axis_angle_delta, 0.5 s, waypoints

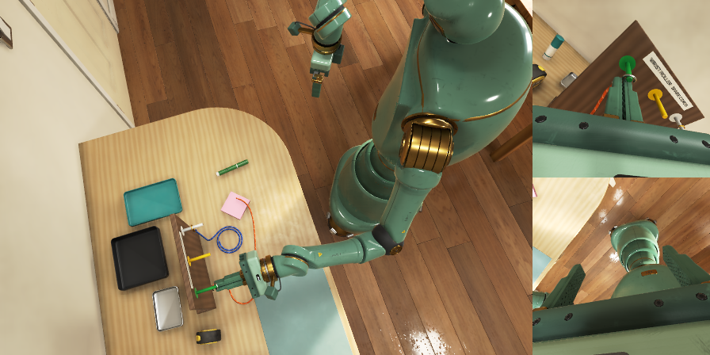R 341 65 384, 0 0 -100, 0 -100 0, 110. L 463 659 234, 84 54 -8, 48 -67 57, 1. Base. Camera 283 665 1229, 14 -31 -94, -96 -27 -5

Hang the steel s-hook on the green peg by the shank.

right position: 0.0 0.0 0.0
left position: 1.1 0.7 -0.3; rotation: -0.58 0.74 -0.34 0.2; gripper: 0.0
base: 0.0 0.0 0.0
